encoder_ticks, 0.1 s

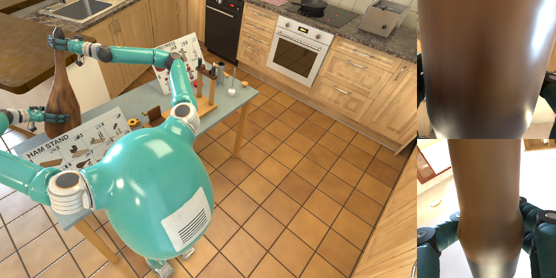R joints 110 63 -66 96 14 -26 12, 704 -44 1289, 83 54 14, -56 77 31, 2, tips 0 -10 142, 12 10 143, -12 8 142. L joints 108 54 -100 60 -7 50 1, 675 83 964, 18 -84 -51, 98 19 2, 103, tips 0 57 147, 12 -62 146, -12 -64 146. Torso joints 428. Base. Camera -449 210 1788, 44 -50 -75, -72 -70 5
3299,2760,1294,3140,2210,1749,2182,2,0,-10,142,12,10,143,-12,8,142,3276,2667,912,2730,1971,2618,2062,103,0,57,147,12,-62,146,-12,-64,146,428,0,0,2048

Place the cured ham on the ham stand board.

3290,2756,1294,3145,2205,1743,2185,6,0,-13,141,12,13,143,-12,11,142,3274,2673,917,2728,1979,2615,2067,88,0,33,146,12,-40,148,-12,-41,148,428,0,0,2048
